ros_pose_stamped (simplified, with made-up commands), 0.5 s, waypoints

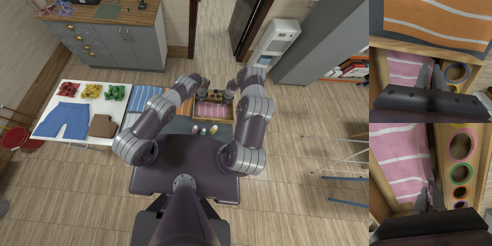R 514 -250 859, -1 0 -100, 100 1 -1, 15. L 519 -68 861, 0 0 -100, 100 0 0, 15. Base. Camera 0 4 1710, 36 4 -93, 9 -100 0
right_pose: {position: {x: 0.5137, y: -0.2503, z: 0.8594}, orientation: {x: -0.704, y: -0.710, z: 0.004, w: 0.001}}
right_gripper: {position: 0.0154}
left_pose: {position: {x: 0.5188, y: -0.0676, z: 0.8605}, orientation: {x: 0.706, y: 0.708, z: 0.003, w: 0.001}}
left_gripper: {position: 0.0153}
base: {forward: 0.0000, left: 0.0000, turn_left: 0.000}

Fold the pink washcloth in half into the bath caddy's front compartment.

right_pose: {position: {x: 0.5140, y: -0.2430, z: 0.9439}, orientation: {x: -0.704, y: -0.710, z: 0.003, w: 0.001}}
right_gripper: {position: 0.0286}
left_pose: {position: {x: 0.5184, y: -0.0593, z: 0.9454}, orientation: {x: 0.706, y: 0.708, z: 0.003, w: 0.001}}
left_gripper: {position: 0.0281}
base: {forward: -0.0001, left: 0.0000, turn_left: 0.000}
